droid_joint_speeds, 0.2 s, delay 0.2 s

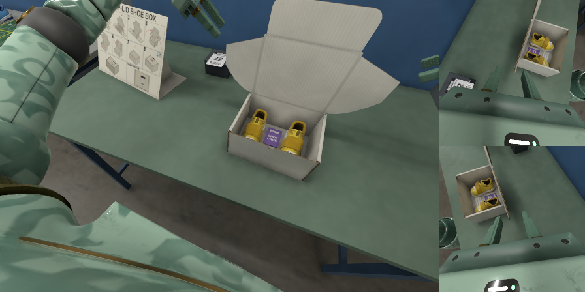R joints 102 39 -73 57 145 -97 -35, 656 -227 296, 19 65 -74, 98 -16 12, 42. L joints 97 42 -63 57 142 -104 -33, 652 267 297, 22 -65 -73, -97 -18 -13, 42. Torso joints 280. Base. Head 25 55. Camera 156 30 504, 52 24 -82, 42 -91 0

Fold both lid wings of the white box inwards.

[-0.26, -0.60, 0.55, -0.76, -0.08, -0.78, 0.05, 0.73, -0.02, -0.48, -0.09, -0.66, 0.24, -0.44, -0.16, 0.73, 0.001, 0.000, 0.000, 0.00, 0.00, 0.00]
